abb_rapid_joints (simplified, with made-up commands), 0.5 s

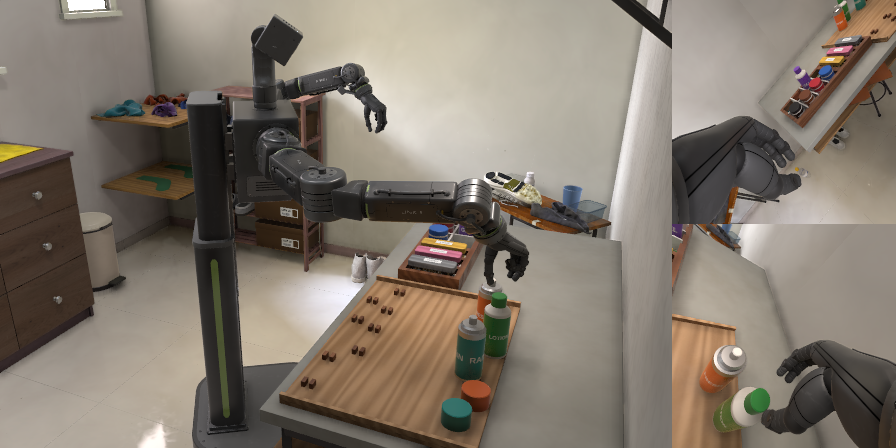R joints 84 82 -78 57 111 -67 -45, 482 -627 187, 0 0 -100, 97 26 0, 42, tips 13 12 104, 20 66 106, 5 67 105, -8 34 55, -18 33 50. L joints 143 87 -124 115 -69 70 163, 429 331 273, 0 0 -100, -71 71 0, 15, tips 13 -25 105, 20 -53 105, 5 -54 105, -9 -34 55, -18 -33 50. Torso joints 684. Base. Camera -16 -1639 734, 15 92 -37, 99 -16 0
T_ROB_R: MoveAbsJ [83.9,82.3,-77.8,56.7,111.3,-66.8,-45.0], v10, fine, tool0;
T_ROB_R: g_MoveTo 41.7;
T_ROB_R: Set_thumb [12.5,12.3,104.4];
T_ROB_R: Set_index [20.2,66.4,105.6];
T_ROB_R: Set_middle [5.4,66.7,105.0];
T_ROB_R: Set_ring [-8.4,33.9,55.4];
T_ROB_R: Set_little [-17.9,33.1,49.7];
T_ROB_L: MoveAbsJ [142.8,87.0,-124.4,114.5,-69.2,69.9,162.8], v10, fine, tool0;
T_ROB_L: g_MoveTo 15.3;
T_ROB_L: Set_thumb [13.0,-25.4,104.7];
T_ROB_L: Set_index [19.9,-53.1,105.3];
T_ROB_L: Set_middle [5.1,-53.5,105.1];
T_ROB_L: Set_ring [-8.6,-34.2,55.4];
T_ROB_L: Set_little [-18.2,-33.0,49.7];
Set_torso [684.1];
Set_base [0.0,0.0,0.0];

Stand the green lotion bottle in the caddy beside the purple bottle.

T_ROB_R: MoveAbsJ [77.1,82.4,-79.6,57.2,116.7,-59.8,-48.3], v100, fine, tool0;
T_ROB_R: g_MoveTo 37.8;
T_ROB_R: Set_thumb [12.5,15.3,104.4];
T_ROB_R: Set_index [20.3,63.4,105.6];
T_ROB_R: Set_middle [5.4,63.7,105.0];
T_ROB_R: Set_ring [-8.4,33.9,56.0];
T_ROB_R: Set_little [-17.7,33.1,49.7];
T_ROB_L: g_MoveTo 15.4;
T_ROB_L: Set_thumb [12.4,-24.9,104.0];
T_ROB_L: Set_index [20.1,-53.4,105.3];
T_ROB_L: Set_middle [5.0,-53.6,105.1];
T_ROB_L: Set_ring [-8.6,-34.3,54.8];
T_ROB_L: Set_little [-18.0,-33.1,49.8];
